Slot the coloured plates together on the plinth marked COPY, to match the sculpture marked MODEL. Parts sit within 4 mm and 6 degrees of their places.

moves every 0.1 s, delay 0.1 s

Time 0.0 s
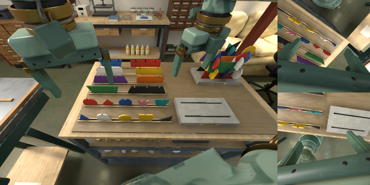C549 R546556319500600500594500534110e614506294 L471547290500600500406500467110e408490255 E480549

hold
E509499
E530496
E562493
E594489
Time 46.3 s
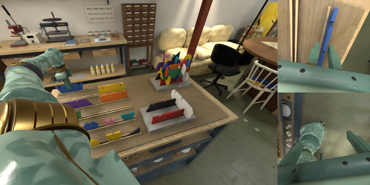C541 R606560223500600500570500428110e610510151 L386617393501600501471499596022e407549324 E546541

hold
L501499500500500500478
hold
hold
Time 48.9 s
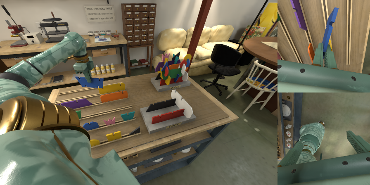C541 R606560223500600500570500428110e610510151 L438592376501600502519498598005e400551316 E546541

L557496481499520499500e513487518
L558496480499520500500e517486520
L558496481499519500500
L558496481499520499500
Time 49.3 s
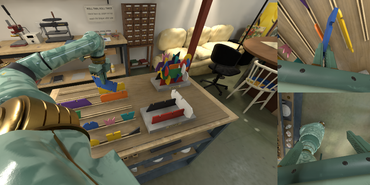C541 R606560223500600500570500428110e610510151 L462590368500600502546498589005e407545325 E546541

L557496480499520499500
L557496481499520499500
L557496481499520499500
L558496480499520499500
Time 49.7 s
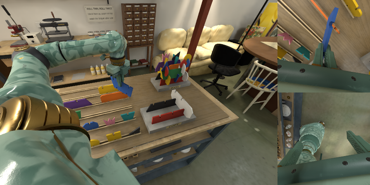C541 R606560223500600500570500428110e610510151 L486588360501600501570499572005e421535335 E546541

L558496479499520499500e547476520
L557496480499519500500e550476517
L557495480500519499500
L557496480500517499500
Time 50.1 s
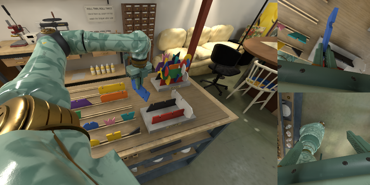C541 R606560223500600500570500428110e610510151 L510586352500600501587499549005e441526342 E546541

L556496480499514499500
L554497481499511499500
L550500482500507499500
L539509486500504500500
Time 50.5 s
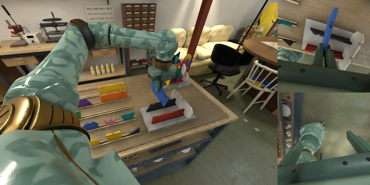C541 R606560223500600500570500428110e610510151 L533584345501600500595499532005e464522344 E546541

L526517490
L513519495
L504515498e505504500
L500508499
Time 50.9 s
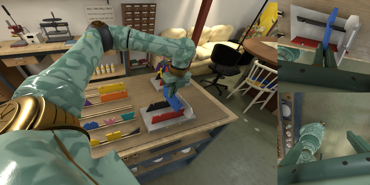C541 R606560223500600500570500428110e610510151 L543591341501600500596499529005e472525344 E546541

hold
hold
hold
hold
L499502499
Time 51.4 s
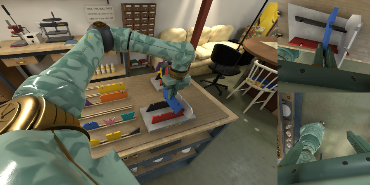C541 R606560223500600500570500428110e610510151 L543592341501600500596499529005e472524344 E546541

L499504499
L499505499
L499505499
L499505500
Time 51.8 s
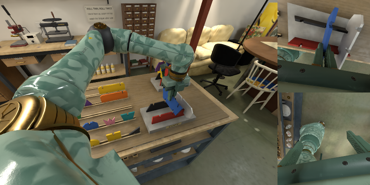C541 R606560223500600500570500428110e610510151 L543594341501600500596499529005e472526344 E546541

L500505500
L500504500
L500504499
L499505499
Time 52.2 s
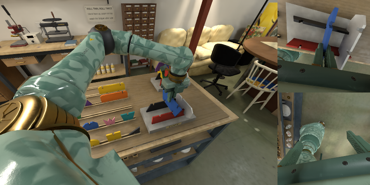C541 R606560223500600500570500428110e610510151 L543596341501600500596499530005e472527344 E546541

L499505500
L500505500
L500504500
L500504500
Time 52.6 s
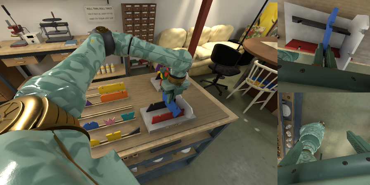C541 R606560223500600500570500428110e610510151 L543599341501600500596499530005e472528344 E546541

L499505500
L499505499
L500505499
L500505499
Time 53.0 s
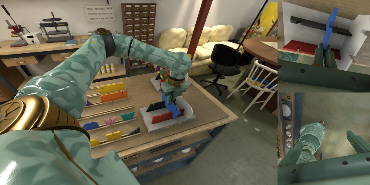C541 R606560223500600500570500428110e610510151 L543601341501600500596499529005e472529345 E546541

L499504500
L499502500
hold
L499501500500500500500
hold
